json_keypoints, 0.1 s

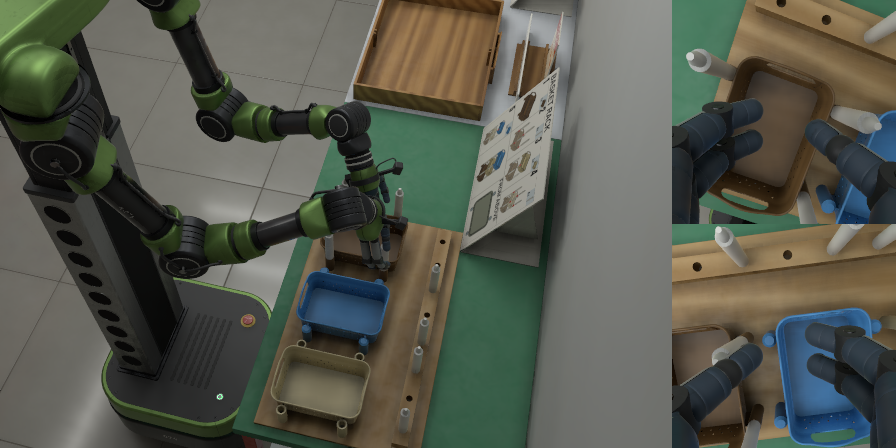R 606 -37 1072, 30 -5 -95, -3 -100 4, 29, tips 0 -23 145, 12 22 147, -12 23 146. L 572 97 1055, 32 10 -94, 27 -96 -1, 28, tips 0 23 146, 12 -22 147, -12 -21 146. Base. Camera 762 -953 2483, -16 56 -81, 97 26 -1
{"right": {"points": [569.2, -31.0, 1185.7, 606.4, -12.3, 1070.6, 604.9, -60.8, 1072.5], "thumb": [0.0, -23.1, 145.4], "index": [11.5, 22.4, 146.8], "middle": [-11.5, 22.6, 146.1]}, "left": {"points": [533.5, 85.8, 1168.3, 578.1, 74.3, 1055.0, 565.4, 120.4, 1055.4], "thumb": [0.0, 23.1, 145.5], "index": [11.5, -22.3, 146.5], "middle": [-11.5, -21.4, 146.2]}, "base": [0.0, 0.0, 0.000]}

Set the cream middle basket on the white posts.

{"right": {"points": [576.4, -85.5, 1194.6, 617.1, -71.8, 1080.0, 608.9, -119.5, 1081.6], "index": [11.5, 22.3, 146.9], "middle": [-11.5, 22.7, 146.1]}, "left": {"points": [517.8, 28.1, 1155.5, 562.3, 7.0, 1043.6, 553.4, 53.7, 1041.4], "thumb": [0.0, 23.6, 145.0], "index": [11.5, -22.4, 146.4], "middle": [-11.5, -21.7, 146.3]}, "base": [0.0, -0.1, 0.000]}
